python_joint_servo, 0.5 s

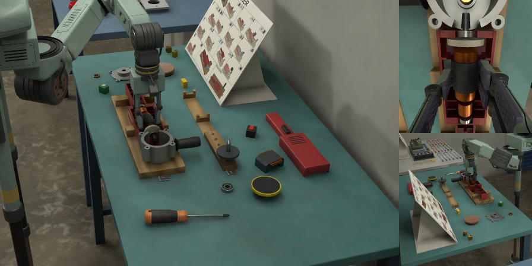R joints -56 110 67 138 60 90 4, 494 -99 79, 0 0 -100, -100 0 0, 37. Torso joints 617. Base. Camera 178 -1494 974, 26 79 -55, 95 -30 3
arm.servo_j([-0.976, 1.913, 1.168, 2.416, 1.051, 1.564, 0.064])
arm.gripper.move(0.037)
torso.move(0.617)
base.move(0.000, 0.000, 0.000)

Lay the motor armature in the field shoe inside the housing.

arm.servo_j([-0.976, 1.913, 1.168, 2.419, 1.052, 1.562, 0.061])
arm.gripper.move(0.052)
